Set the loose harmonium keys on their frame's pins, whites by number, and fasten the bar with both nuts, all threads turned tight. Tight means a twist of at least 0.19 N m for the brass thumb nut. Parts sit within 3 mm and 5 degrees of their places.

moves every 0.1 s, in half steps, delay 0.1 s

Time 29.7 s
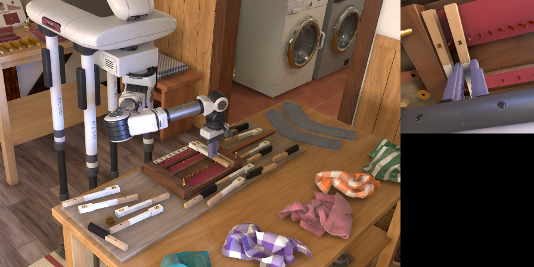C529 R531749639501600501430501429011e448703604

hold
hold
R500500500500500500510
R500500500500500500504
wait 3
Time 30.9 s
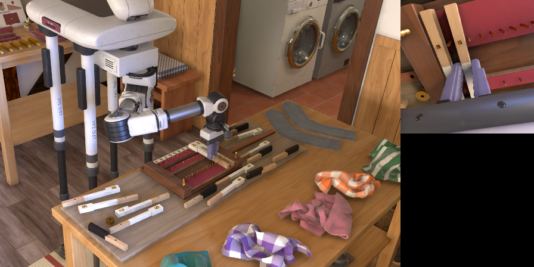C529 R531748639501600501430501429015e448702604

R505468496500508500500
R510480487500526500500
R518494478500546500500
R528500468500568500500
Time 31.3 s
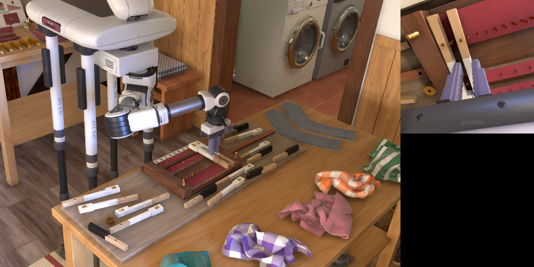C529 R533743637501600501421501439015e449698605

R534500460500584500500
R535500457500592500500e521480504
R535500454500594500500e521482504
R535500454500594500500e524482504
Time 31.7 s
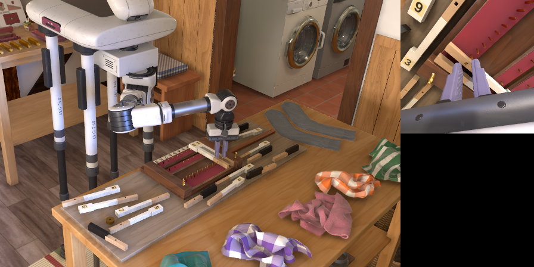C529 R539743630501600501401501487015e452694605

R535500457500592500500
R533504461500584500500
R528508468499570498500
R518510478499546498500
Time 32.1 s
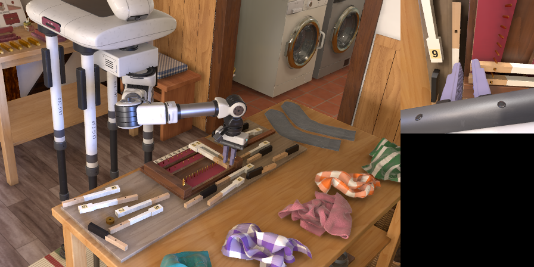C529 R546743620500600501414500552015e457690606

R508512488500524500500
R502508496500510500500
hold
R500500500
